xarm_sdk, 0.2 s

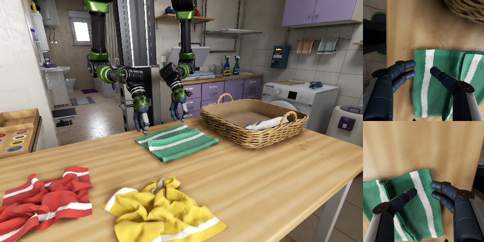R 382 -164 931, 4 0 -100, -100 -4 -4, 27, tips 0 -21 143, 12 23 145, -12 23 145. L 341 44 932, 4 1 -100, 99 15 4, 29, tips 0 22 144, 12 -24 146, -12 -24 145. Base. Camera 1112 -398 1263, -80 47 -36, 51 86 0
right.set_servo_cartesian([381.8, -163.9, 931.3, -177.9, 0.0, -88.0])
right.set_gripper_position(183)
right.move_thumb(0.0, -21.5, 143.2)
right.move_index(11.5, 22.8, 145.3)
right.move_middle(-11.5, 22.8, 145.4)
left.set_servo_cartesian([341.4, 44.3, 932.1, 177.6, -0.4, 98.4])
left.set_gripper_position(194)
left.move_thumb(0.0, 22.0, 143.6)
left.move_index(11.5, -24.1, 145.6)
left.move_middle(-11.5, -23.7, 145.2)
base.move(0.0, 0.0, 0.0)

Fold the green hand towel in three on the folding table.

right.set_servo_cartesian([381.8, -164.8, 925.9, -178.0, 0.0, -87.6])
right.set_gripper_position(253)
right.move_thumb(0.0, -28.1, 145.2)
right.move_index(11.5, 27.4, 146.2)
right.move_middle(-11.5, 26.8, 146.4)
left.set_servo_cartesian([340.0, 43.2, 926.8, 177.3, 0.0, 100.4])
left.set_gripper_position(210)
left.move_thumb(0.0, 28.0, 145.6)
left.move_index(11.5, -27.1, 146.6)
left.move_middle(-11.5, -26.7, 146.2)
base.move(0.1, -0.1, 0.0)
